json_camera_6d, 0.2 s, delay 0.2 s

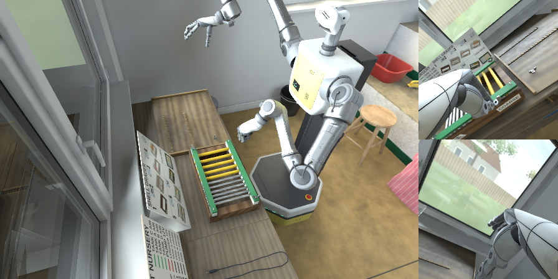R -62 -520 1324, -42 71 57, -90 -22 -39, 104, tips 9 -10 133, 25 112 135, 7 113 135, -11 113 131. L 179 5 1290, -1 69 73, 97 -19 18, 0, tips 18 -45 134, 18 -57 135, 7 -48 68, -11 -46 60. Base. Camera 1101, 0 -69 -73
{"right": {"position": [-0.062, -0.520, 1.324], "rotation": [0.150, 0.675, -0.723, -0.896, -0.217, -0.388], "gripper": 0.104, "thumb": [0.009, -0.010, 0.133], "index": [0.025, 0.112, 0.135], "middle": [0.007, 0.113, 0.135], "ring": [-0.011, 0.113, 0.131]}, "left": {"position": [0.179, 0.005, 1.290], "rotation": [-0.261, -0.704, 0.660, 0.965, -0.186, 0.183], "gripper": 0.000, "thumb": [0.018, -0.045, 0.134], "index": [0.018, -0.057, 0.135], "middle": [0.007, -0.048, 0.068], "ring": [-0.011, -0.046, 0.060]}, "base": [0.000, 0.000, 0.000]}

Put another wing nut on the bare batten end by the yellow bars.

{"right": {"position": [-0.063, -0.520, 1.324], "rotation": [0.150, 0.674, -0.723, -0.896, -0.217, -0.388], "gripper": 0.104, "thumb": [0.009, -0.010, 0.133], "index": [0.025, 0.112, 0.135], "middle": [0.007, 0.113, 0.135], "ring": [-0.011, 0.113, 0.131]}, "left": {"position": [0.169, 0.001, 1.293], "rotation": [-0.145, -0.725, 0.673, 0.989, -0.093, 0.112], "gripper": 0.000, "thumb": [0.022, -0.083, 0.113], "index": [0.027, -0.019, 0.109], "middle": [0.007, -0.048, 0.068], "ring": [-0.011, -0.046, 0.061]}, "base": [0.000, 0.000, 0.000]}
